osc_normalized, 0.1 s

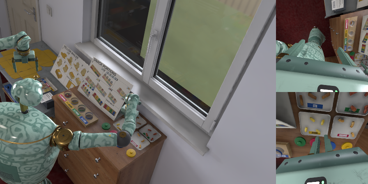R 474 -477 1052, 0 1 -100, -16 -99 -1, 16. L 339 175 1331, 0 0 -100, 61 -79 0, 110. Base. Camera -742 -743 2404, 74 15 -65, 32 -93 16

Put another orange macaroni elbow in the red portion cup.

[-0.040, -0.175, -0.014, -0.001, 0.000, -0.105, 0.71, 0.000, 0.000, 0.000, 0.000, 0.000, 0.000, -1.00, 0.000, 0.000, 0.000]
